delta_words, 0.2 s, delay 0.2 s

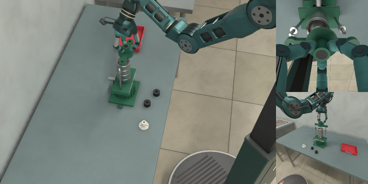R -51 1064 1050, 0 100 0, 70 0 71, 22, tips 0 -19 152, 16 9 152, -17 10 151. Base. Camera 1363, 0 79 61, 100 0 0

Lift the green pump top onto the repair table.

R right 72 down 40 away 36 cw 11 close 15t500520490i475485483m525485483 B500500500
